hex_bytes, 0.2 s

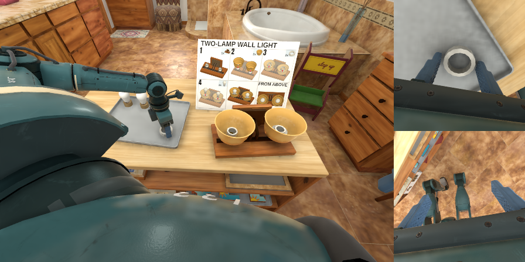R 333 227 58, 0 100 0, 79 0 -61, 110. L -130 488 437, 1 100 1, 45 0 -89, 63. Base. Head 38 49. Camera 511, 0 75 66, 100 0 0

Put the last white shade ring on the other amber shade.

8008008008008008000007FC8047FF800800800942800800800800800
